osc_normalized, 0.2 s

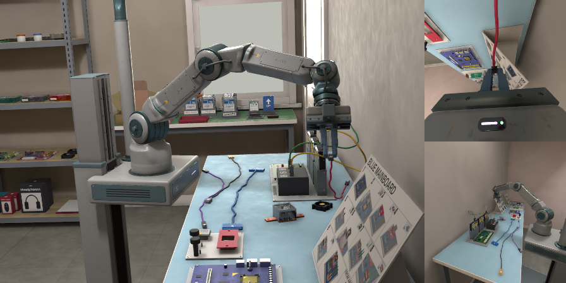R 694 -375 244, 8 -62 -78, 99 12 0, 11. Base. Camera 754 -1696 571, -26 94 -22, 97 25 -5

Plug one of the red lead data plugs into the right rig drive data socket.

[-0.166, -0.282, 0.118, 0.005, -0.003, -0.261, 1.00, 0.000, 0.000, 0.000]
